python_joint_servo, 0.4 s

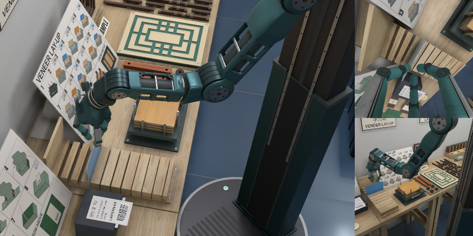R joints 26 23 82 -15 -68 -155, 512 -235 163, 0 2 -100, -65 76 1, 17, tips 0 -17 152, 14 8 152, -15 8 152. Torso joints 828. Base. Camera 1066 694 1487, -45 -48 -75, -78 62 7
arm.servo_j([0.451, 0.400, 1.428, -0.263, -1.191, -2.707])
arm.gripper.move(0.017)
arm.move_thumb(0.000, -0.017, 0.152)
arm.move_index(0.014, 0.008, 0.152)
arm.move_middle(-0.015, 0.008, 0.152)
torso.move(0.828)
base.move(0.000, 0.000, 0.000)

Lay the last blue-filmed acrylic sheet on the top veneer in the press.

arm.servo_j([0.441, 0.410, 1.402, -0.269, -1.173, -2.720])
